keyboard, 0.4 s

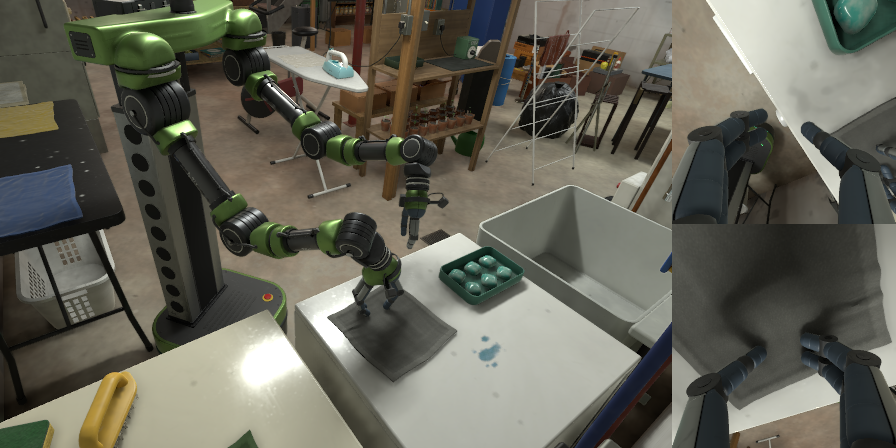R 132 725 687, -1 100 -1, -97 -1 -26, 37, tips 0 -28 145, 12 26 146, -12 26 147. L 232 661 885, 1 100 0, -4 0 -100, 37, tips 0 28 146, 12 -26 146, -12 -26 146. Camera 744, 3 58 82, 100 -5 0

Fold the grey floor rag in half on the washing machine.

R> a6 w15 q1 index 0 1 1 middle 0 1 -1
